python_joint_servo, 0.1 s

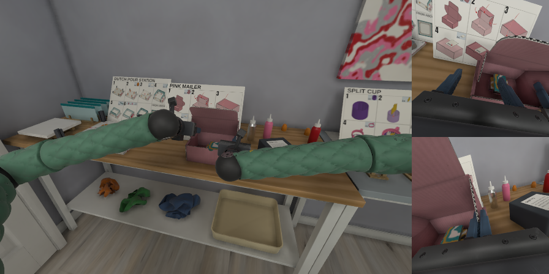R joints 95 24 -104 121 3 -96 104, 776 51 109, 100 -2 -8, -2 -100 -1, 2. L joints 70 60 -62 134 33 -81 67, 738 247 150, 88 -1 -47, -2 -100 -1, 80. Torso joints 482. Base. Camera 150 25 449, 85 21 -47, 24 -97 0
right.servo_j([1.652, 0.428, -1.818, 2.112, 0.057, -1.683, 1.818])
right.gripper.move(0.002)
left.servo_j([1.228, 1.046, -1.077, 2.337, 0.570, -1.407, 1.175])
left.gripper.move(0.080)
torso.move(0.482)
base.move(0.000, 0.000, 0.000)

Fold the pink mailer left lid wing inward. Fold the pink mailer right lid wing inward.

right.servo_j([1.653, 0.429, -1.812, 2.112, 0.066, -1.680, 1.818])
right.gripper.move(0.000)
left.servo_j([1.338, 1.075, -1.069, 2.342, 0.801, -1.436, 0.999])
torso.move(0.479)
